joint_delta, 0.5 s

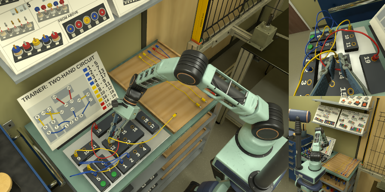R joints -31 53 -19 96 81 60 44, 503 359 93, -9 71 -70, 99 10 -2, 13. Torso joints 386. Base. Camera -25 697 1208, 42 -44 -80, -71 -71 1

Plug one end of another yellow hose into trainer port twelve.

R504514507497510493487487 B500500500
